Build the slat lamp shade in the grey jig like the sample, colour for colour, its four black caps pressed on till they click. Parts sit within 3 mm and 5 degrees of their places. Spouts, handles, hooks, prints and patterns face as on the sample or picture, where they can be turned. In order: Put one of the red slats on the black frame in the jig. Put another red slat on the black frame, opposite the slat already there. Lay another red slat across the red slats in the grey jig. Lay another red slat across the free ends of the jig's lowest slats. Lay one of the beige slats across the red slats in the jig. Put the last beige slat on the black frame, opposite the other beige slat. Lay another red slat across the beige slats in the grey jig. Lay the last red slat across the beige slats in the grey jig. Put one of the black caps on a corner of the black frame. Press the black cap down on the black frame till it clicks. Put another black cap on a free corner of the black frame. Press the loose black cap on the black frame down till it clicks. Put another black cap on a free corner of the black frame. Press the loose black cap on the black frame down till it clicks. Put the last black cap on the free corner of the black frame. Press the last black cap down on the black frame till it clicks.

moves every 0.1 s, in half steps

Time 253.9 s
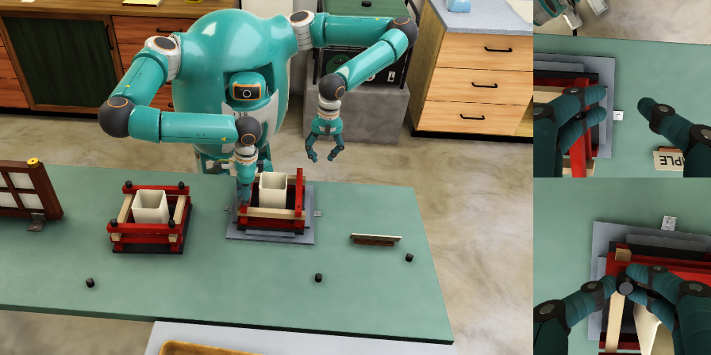C541 R489707466495600505490494599007t500488644i512512645m488512645e418639461 L547701507499600500600501493029t500524645i512477647m488477647e602624555

R500514500
R500512500
hold
hold
Rt500509496i500493497m500493497
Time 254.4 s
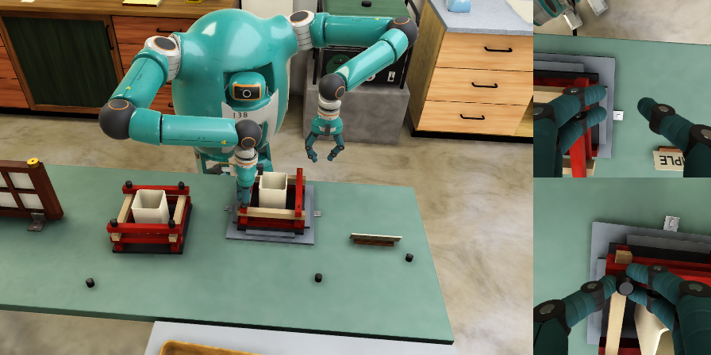C541 R489709466495600505490494599007t500488644i512512645m488512646e418640461 L547701507499600499600501493029t500524645i512477647m488477647e602624555

Rt500503499i500498499m500497499
Rt500499500i500501500m500501500
Rt500498500i500502500m500502500
Rt500497500i500503500m500503500
Rt500496500i500504500m500504500
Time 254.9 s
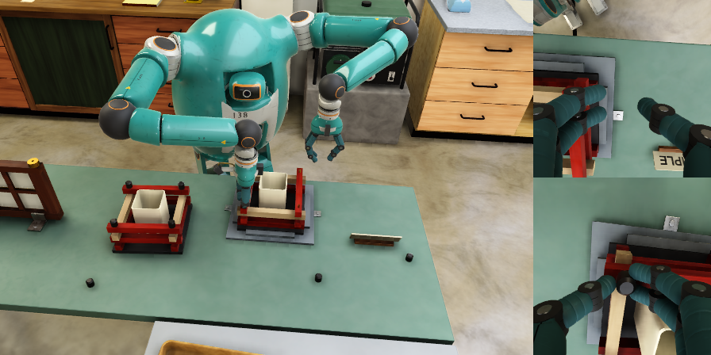C541 R489709466495600505490494599013t500485644i512515646m488515646e418640461 L547701507499600500600501493029t500524645i512477647m488477647e602624555

Rt500493501i500506501m500506501
Rt500492502m500506501
Rt500492502
Rt500495501m500502500
Rt500499500
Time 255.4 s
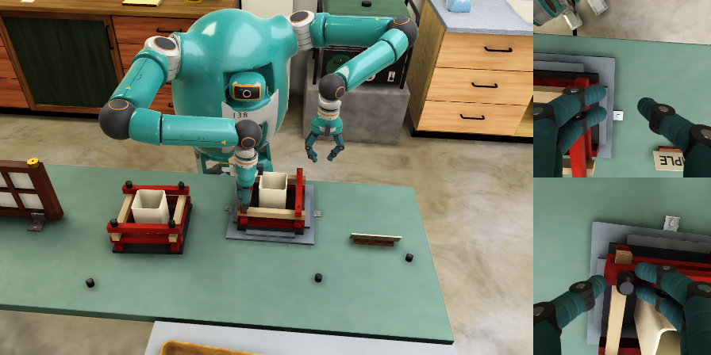C541 R489709466495600505490494599027t500476646i512520646m488521647e418640461 L547701507499600500600501493029t500524645i512477647m488477647e602624555

R500492502498500498500t500502500
R498484504494500496500
R498478502492500494500
R498478498494500494500
R498486498
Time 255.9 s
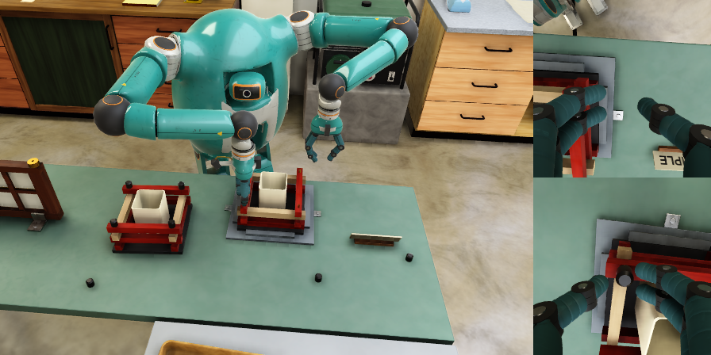C541 R489705466499600500490500600025t500478646i512520646m488521646e415638461 L547701507499600499600501493029t500524645i512477647m488477647e602624555

R500496500500500498500
hold
Rt500505500i500496500m500496500
Ri500495500m500495500
Rt500506500i500495500
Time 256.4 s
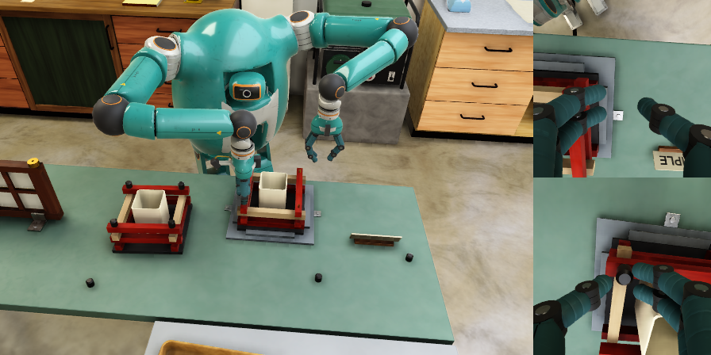C541 R489705466500600501490499600018t500482646i512517647m488517647e415637461 L547701507499600499600501493029t500524645i512477647m488477647e602624555

Rt500506500i500495500m500495500
Rt500506500i500495500m500495500
Rt500506500i500495500m500495500
Rt500506500i500495500m500495500
Rt500506500i500495500m500495500
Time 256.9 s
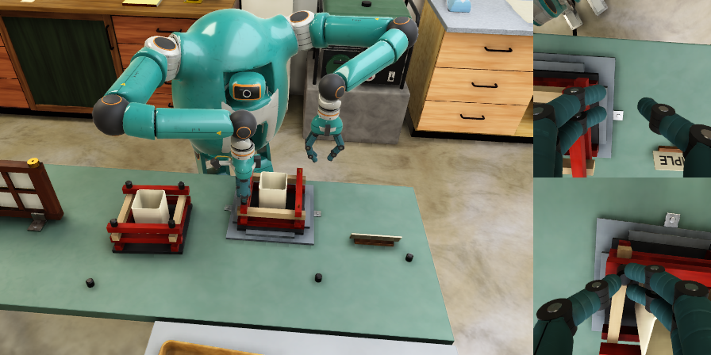C541 R489705466500600501490499600002t500491646i512510647m488511647e415637461 L547701507499600499600501493029t500524645i512477647m488477647e602624555

Ri500495500m500495500
R500504500t500502499i500499499m500499499
R500508498t500506497i500496498m500496498
R500512498
R500512500t500506497i500495498m500495498
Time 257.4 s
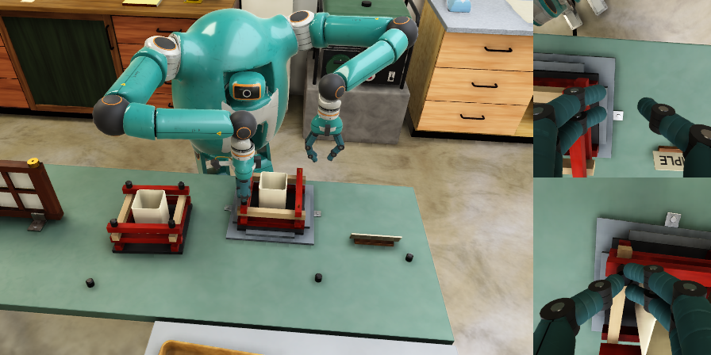C541 R489705466500600500490500600000t500494645i512510647m488510647e415638461 L547701507499600499600501493029t500524645i512477647m488477647e602624555

R498514500t500507497i500494498m500494498
R500514500i500493497
R500518500t500508496i500492497m500493497
R500520500
R500524500t500509496i500491496m500491496
R500528500
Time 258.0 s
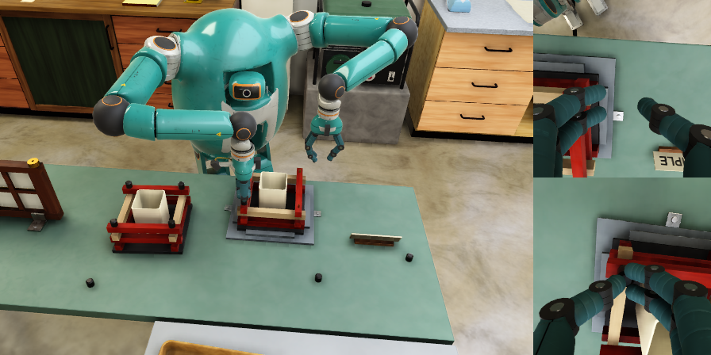C541 R489706466500600500490500600000t500495644i512511647m488511647e415638461 L547701508499600500600501493029t500524645i512477647m488477647e602624555

R500530500t500510496i500489496m500490496
R498534500
Rt500511495i500487495m500488495
hold
Rt500512494i500485494m500487495
hold
R500528502t500513494m500486495
R500506500t500506497i500491496m500492496
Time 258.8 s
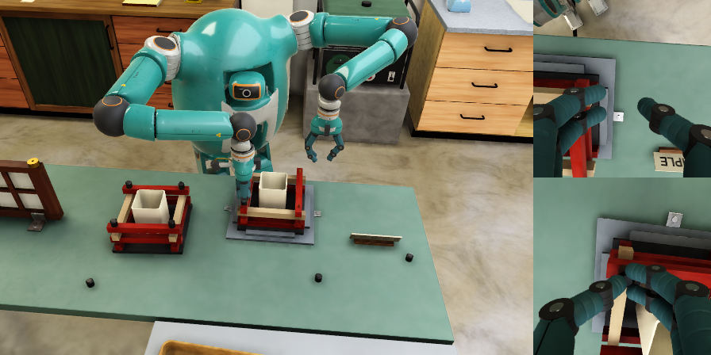C541 R489706466500600501490499600000t500495643i512511647m488511646e415639461 L547701508499600500600501493029t500524645i512477647m488477647e602625555

R498482500t500492501i500503499m500503499
R490466494t500482502i500511500m500511500
R474460486498502498500t500481503i500513501m500513501e472468508
R450480478500504500500m500509501e452476514
R430496466500504500500i500504500e434486520
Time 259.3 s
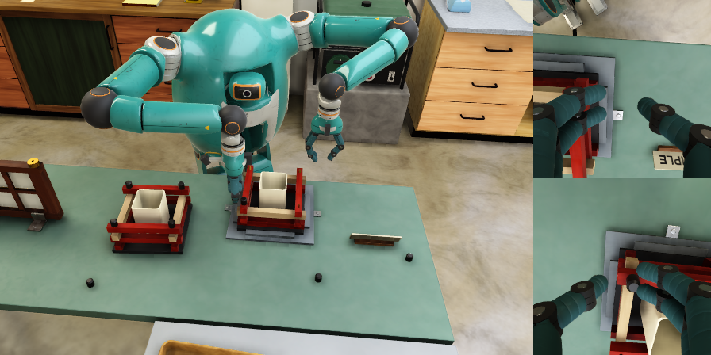C541 R483700463500600500492500600027t500478646i512522647m488522647e409634463 L547700507499600499600501493029t500524645i512477647m488477647e602624555

R418504457500506500500t500498500
R410506455502506500500
R410504455500506500500
R408504453500506500500
R410506453500506500500
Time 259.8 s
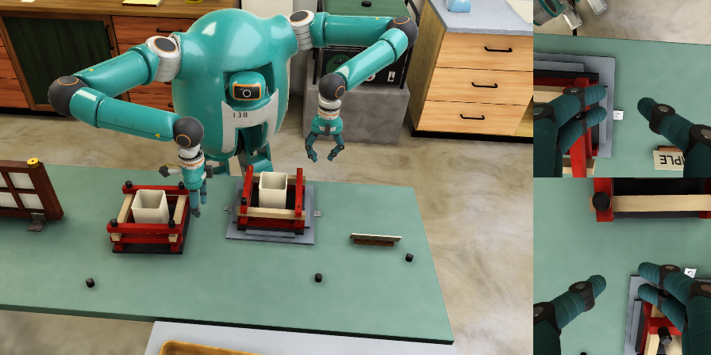C541 R457700449500600501498499600030t500476646i512523647m488523647e388631471 L547700507499600499600501493029t500524645i512477647m488477647e602624556

R408506453500506500500
R410504453500506502500
R410504453500506502500e458484534
R410504453500506500500e464482532
R410504453500506500500
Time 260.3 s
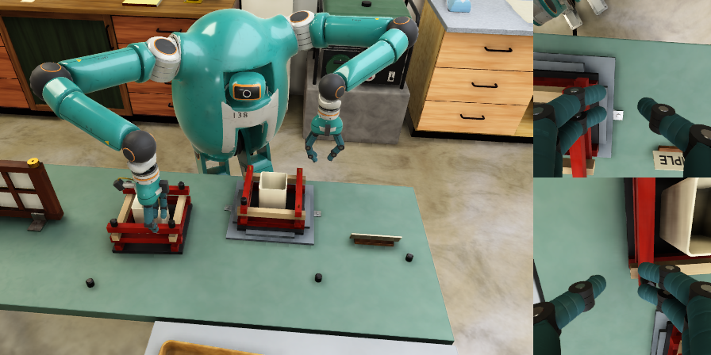C541 R432701437500600501503499600030t500476646i512523647m488523647e375627481 L547701507499600499600501493029t500524645i512477647m488477647e602624555

R408504453500506500500
R410504453498506500500
R410508453498506500500
R410512453500506500500
R412522455500506502500
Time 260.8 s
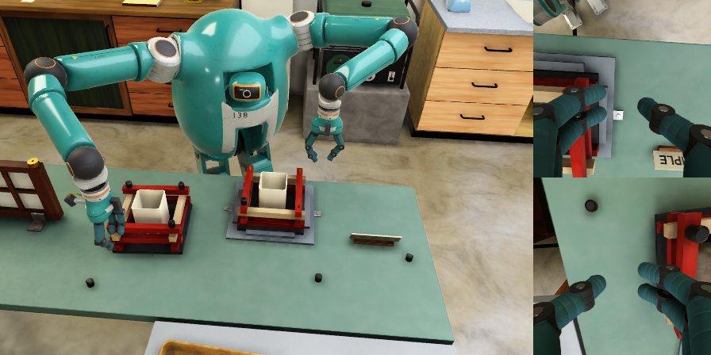C541 R410703425500600501508499600030t500476646i512523647m488523647e369627486 L547700507499600499600501493029t500524645i512477647m488477647e602624555

R418534457498506502500
R428552462498508500500
R440566468500508500500
R458572480500506502500
R478568488498506502500e512526486
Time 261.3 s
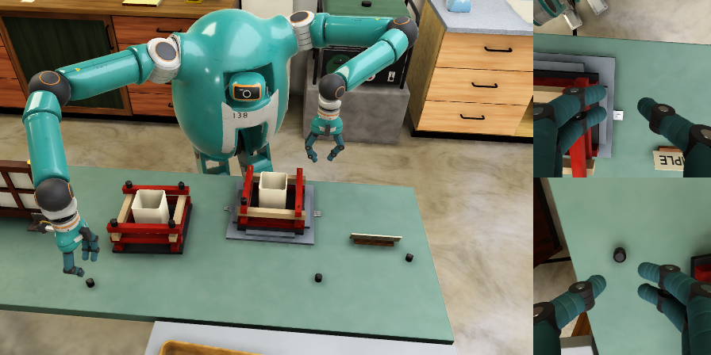C541 R391720416500600501515499599030t500476646i512523647m488523647e371634483 L547701507499600499600501493029t500524645i512477647m488477647e602624555

R490550494e510516490
R496530498
hold
R500504500
hold
hold
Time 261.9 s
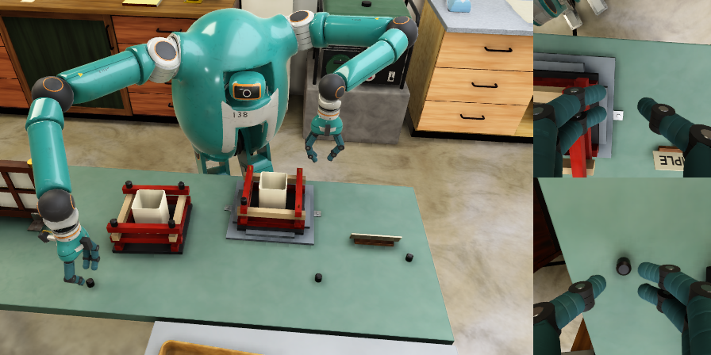C541 R390725415499600500516500599030t500476646i512523647m488523647e372637482 L547701507499600499600501493029t500524645i512477647m488477647e602624556

R500512500
R500524500500502498500
R500534500
R500538500t500505500i500496500m500496500
R500536500t500509500i500492500m500492500
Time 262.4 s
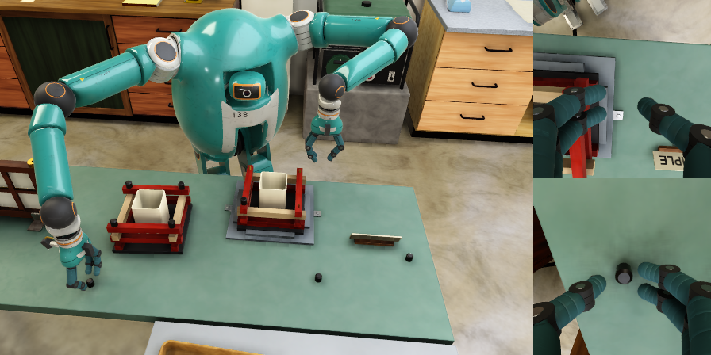C541 R390732415500600500517500599028t500477646i512522647m488522647e373640481 L547701507499600499600501493029t500524645i512477647m488477647e602624556

R500528500t500508497i500494498m500494498
R500514500t500503500i500497500m500497500
R500504500t500504500i500496500m500496500
Rt500502501i500497501
R500504500t500503500i500496500m500496500
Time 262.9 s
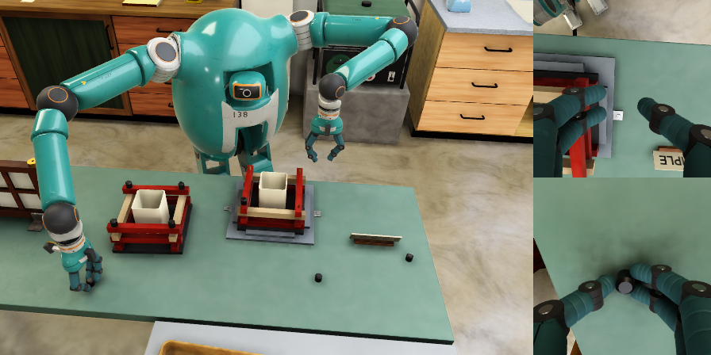C541 R390735415500600500517500599013t500485645i512515646m488514646e374642480 L547701507499600499600501493029t500524645i512477647m488477647e602624556

R500502500t500506497i500495498m500495498
R500494500t500514494i500490496m500490496
R500480500t500517492i500488495m500488495
R500452500t500514494i500489496
R500430500
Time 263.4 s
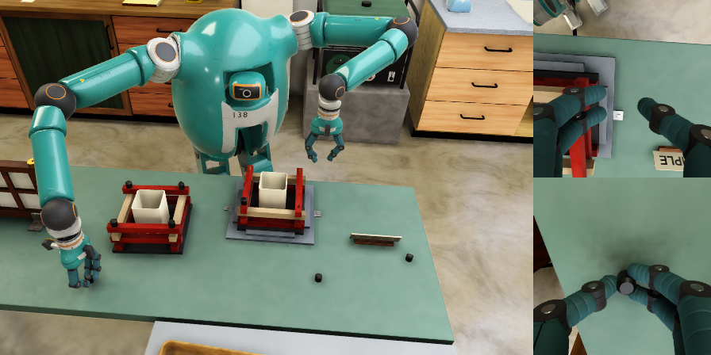C541 R390730415500600500517500599007t500488644i512513646m488512646e373639481 L547701507499600500600501493029t500524645i512477647m488477647e602624555

R500412500
R500402502
R500396502t500512495i500490496m500490496
R502396502502498500500
R500398500e498464510
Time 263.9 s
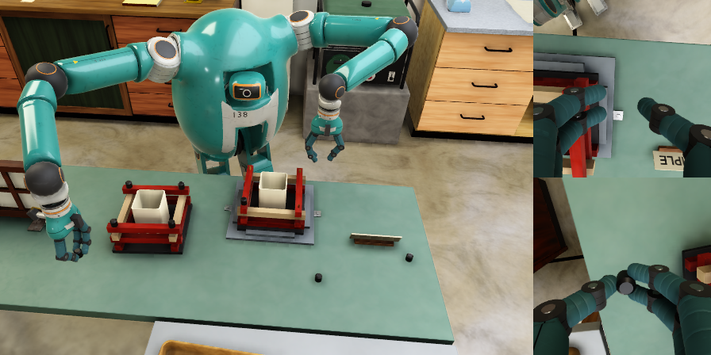C541 R390704415500600500517500599008t500488644i512513646m488512646e369629486 L547701507499600499600501493029t500524645i512477647m488477647e602624556

R500400500t500511495i500491497e500466508
R500408500e502474504
R500422500m500491497
R500446500
R500470500
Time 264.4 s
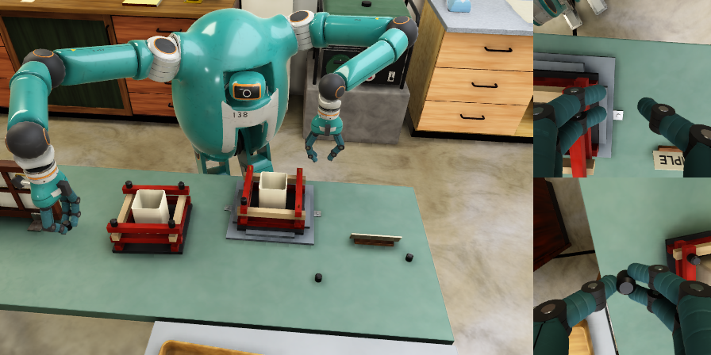C541 R390681415500600500517500599008t500488644i512513646m488512646e369622488 L547701507499600499600501493029t500524645i512477647m488477647e602624556

R500486500t500510496
hold
Ri500492497
Rm500492497
Rt500509496
Ri500493497 B500502496
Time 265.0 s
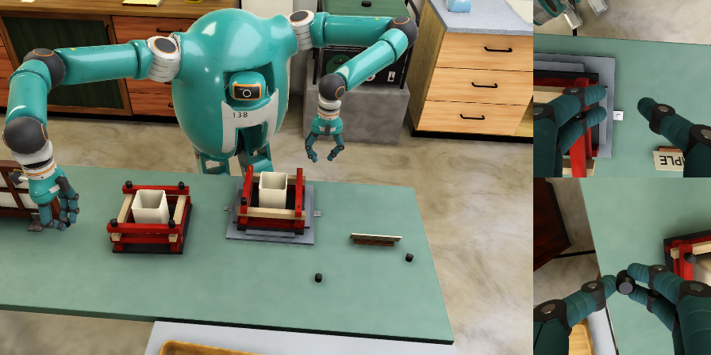C541 R390679415500600500517500599008t500488645i512513646m488512646e369622488 L547701507499600499600501493029t500524645i512477647m488477647e602624555

Rm500493497 B500506490
B500510483
B499514477
B499518470
B499522464
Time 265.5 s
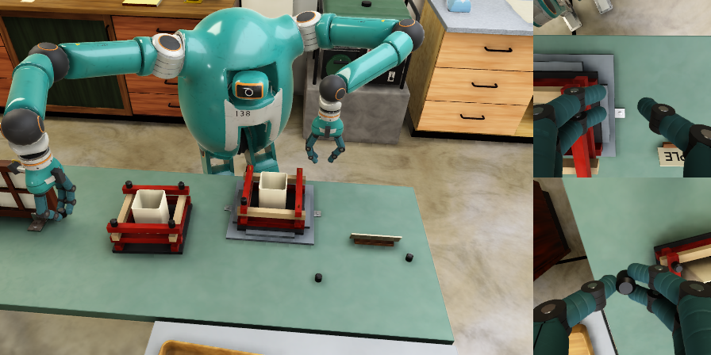C541 R384680425500600500524500597008t500488645i512513646m488512646e369622498 L548701505499600500599501486029t500524645i512477647m488477647e606624549

B500525459
B500528454
Rt500510496m500492497 B500530449
B500532445
R500500500 B500535441
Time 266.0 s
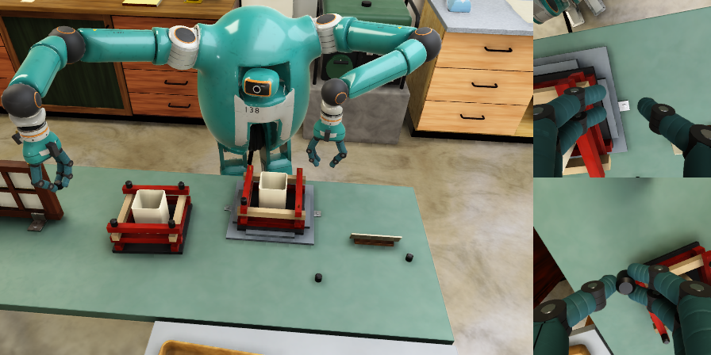C541 R373679450500600500541500591008t500488645i512513646m488512646e371622525 L548701500499600500595501469029t500524645i512477647m488477647e613624533

B499536438
B500537437
B500538437
B500538437
B500538436
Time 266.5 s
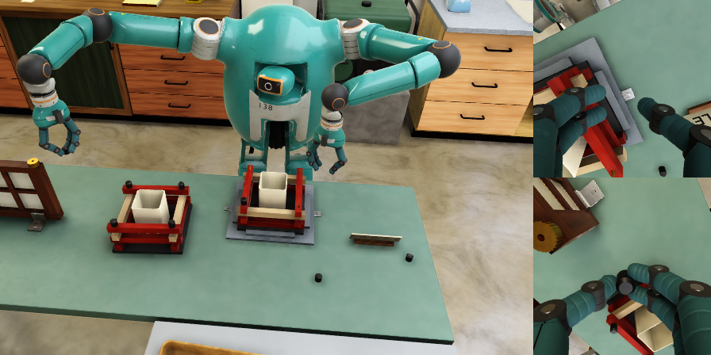C541 R366679483500600500559500580008t500488645i512513646m488512646e381622560 L548701494499600500586501449029t500524645i512477647m488477647e619624510

B500537437
B500536439
B500534442
B500532445
B500530450
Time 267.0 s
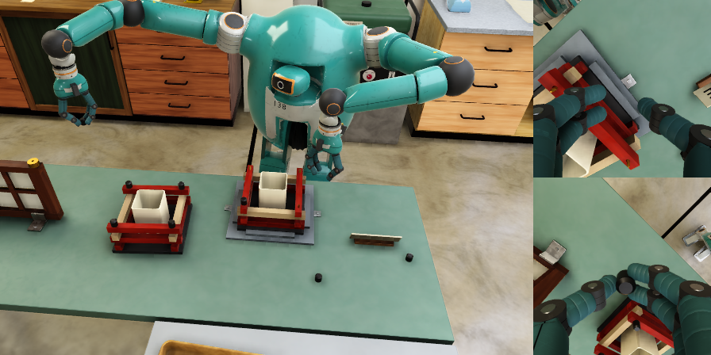C541 R366679519500600500576500565008t500488645i512513646m488512646e398622590 L545701488499600500572501431029t500524645i512477647m488477647e618624487

B499527454
B499524459
B499521465
B500517471
B500513477
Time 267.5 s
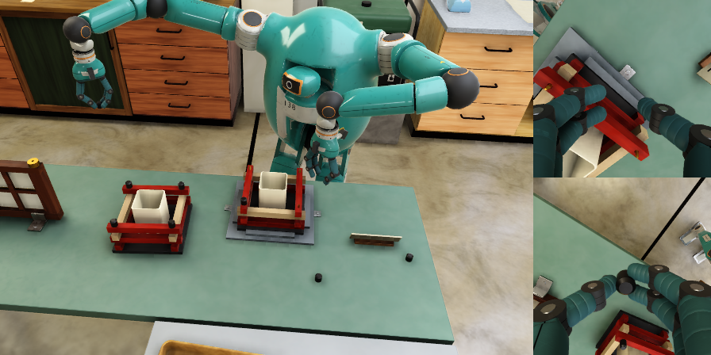C541 R371679543500600500586500552008t500488645i512513646m488512646e413622607 L543701484499600500560501420029t500524645i512477647m488477647e615624473

B500509484
B499506491
hold
hold
hold
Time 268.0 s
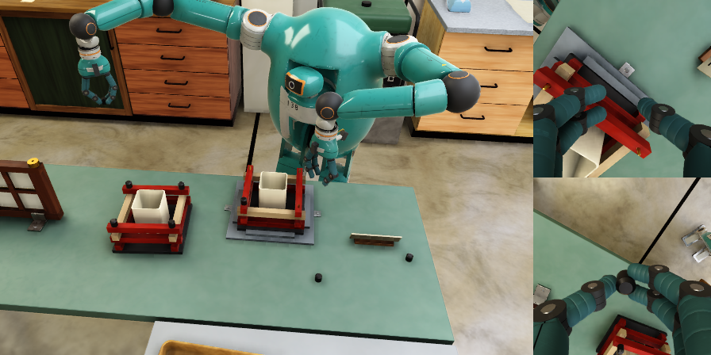C541 R373679549500600500588500548008t500488645i512513646m488512646e416622610 L543701483499600500557501418029t500524645i512477647m488477647e614624470

hold
hold
hold
R511502496
R525504492
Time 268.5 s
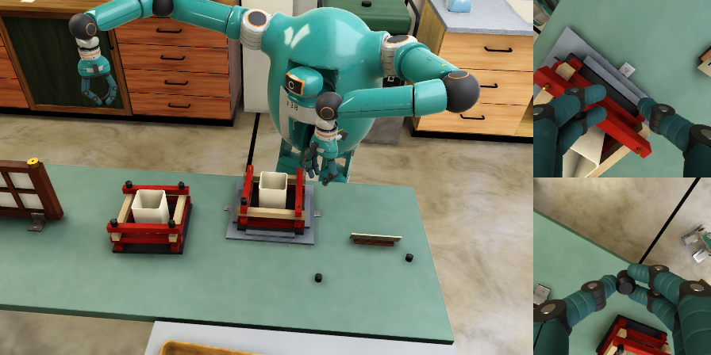C541 R374680548500600500588500548008t500488645i512513646m488512646e416622610 L542701483499600500557501418029t500524645i512477647m488477647e614624470

R547508484
R567512474
R586516466
R597518462
R600518462
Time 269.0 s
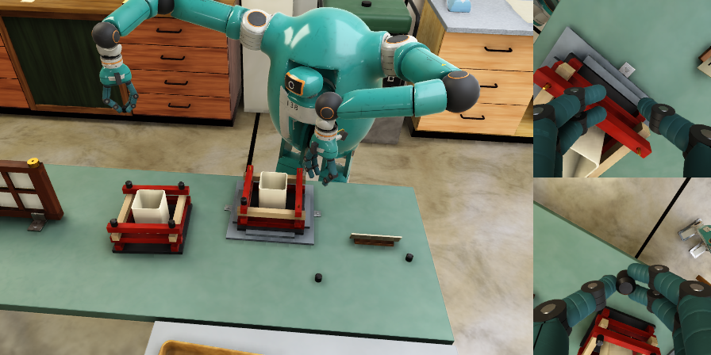C541 R390683542500600500588500548008t500488645i512513646m488512646e417621613 L542701483499600500557501418029t500524645i512477647m488477647e614624470

R600518462501500498500
R600518462
R601516460
R601516460e494506462
R598518461e495508452
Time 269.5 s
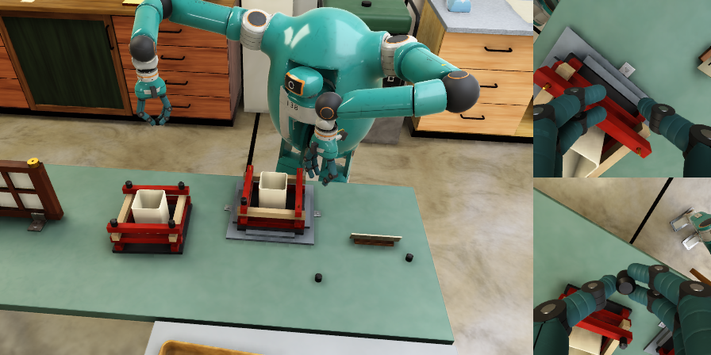C541 R418687532500600500588500548008t500488645i512513646m488512646e416623605 L542701483499600500557501418029t500524645i512477647m488477647e614624470

R601518460500500500500e495512445
R600518462e497516436
R598516461e499518430
R600520462e503520426
R601518460
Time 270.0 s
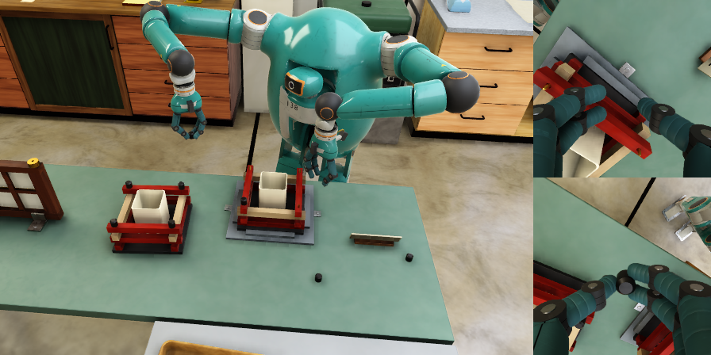C541 R448693520500600500588500548008t500488645i512513646m488512646e415627587 L542701483499600500557501418029t500524645i512477647m488477647e614624470

R598516461
R600520462
R601518460
R598516461500500500500
R597516462e545514408
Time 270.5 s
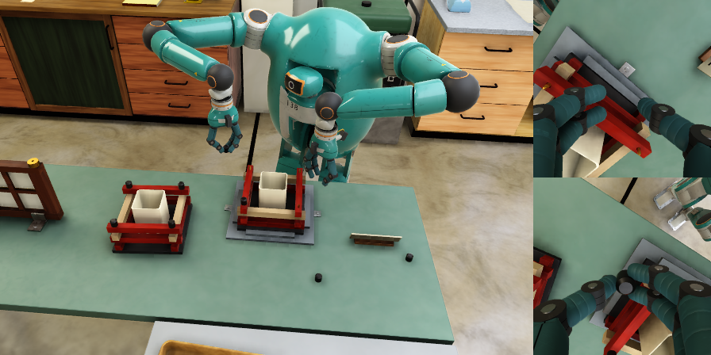C541 R476697509500600500588500548008t500488645i512513646m488512646e423634562 L542701483499600500557501418029t500524645i512477647m488477647e614624470

R590516465e548510418
R576514469
R553508479
R532506489
R514502496
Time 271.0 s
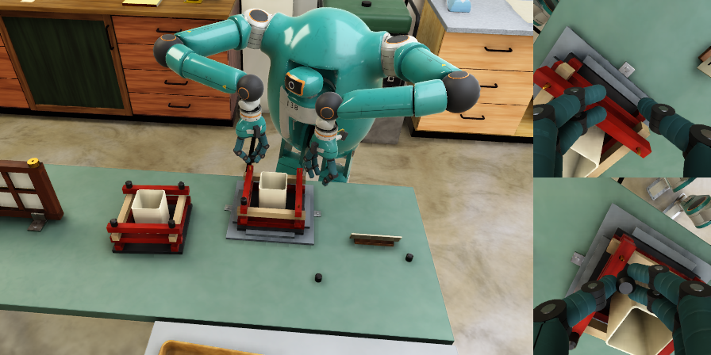C541 R494700502500600500588500548008t500488645i512513646m488512646e433636546 L543701483499600500557501418029t500524645i512477647m488477647e614624470

hold
hold
hold
R493506505
R487512510499500502500
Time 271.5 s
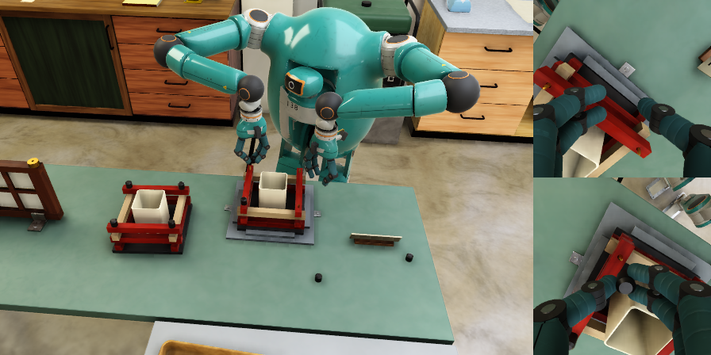C541 R493701503500600500588500548008t500488645i512513646m488512646e433637546 L543701483499600500557501418029t500524645i512477647m488477647e614624470

R487520510
R490526510
R493524505
R499516502
R500514500
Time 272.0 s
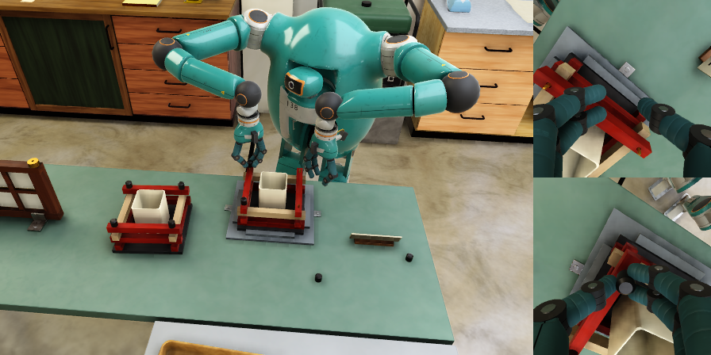C541 R492707504499600499587501548008t500488645i512513646m488512646e431639548 L542701483499600500557501418029t500524645i512477647m488477647e614624470

R500514500
R500512500
R500510500
hold
hold
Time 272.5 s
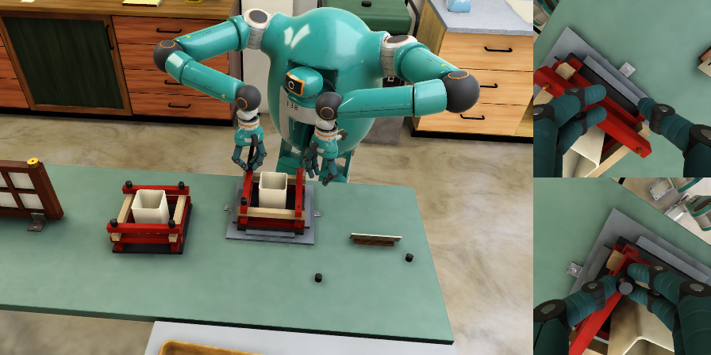C541 R492709504499600499588501548008t500488645i512513646m488512646e431641548 L542701483499600500557501418029t500524645i512477647m488477647e614624470

hold
Rt500505498i500496499m500496498
Rt500500499i500499500m500499500
Rt500498500i500501500m500501500
Rt500498500i500503500m500503500
Rt500497500i500504500m500504500
Rt500494500i500506500m500506500
Ri500506500m500505500
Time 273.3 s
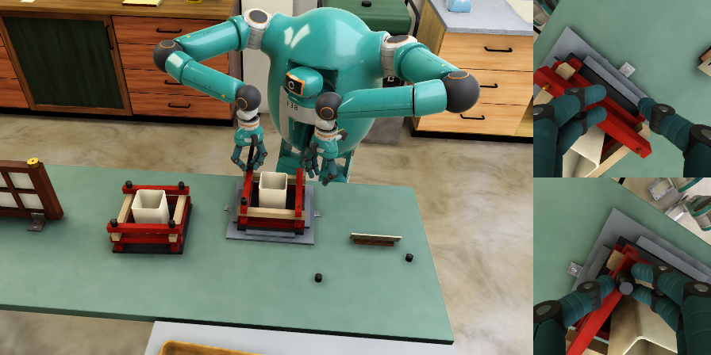C541 R492709504499600499587501548017t500483645i512518646m488517646e431641548 L542701483499600500557501418029t500524645i512477647m488477647e614624470

Rt500496501i500503501
hold
Rt500498501
R500496500t500499500m500501501
R502490501
R503482503
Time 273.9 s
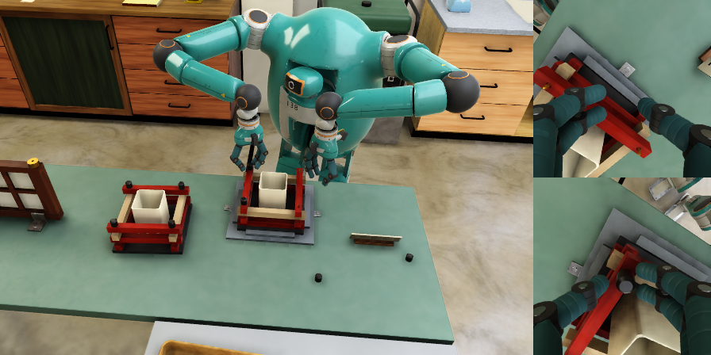C541 R492708504499600499587501548026t500478646i512521647m488521647e431641548 L542701483499600500557501418029t500524645i512477647m488477647e614624470

R502478501501500498500
R498482499
R498492499
R500498500
Rt500504500i500495500m500495500
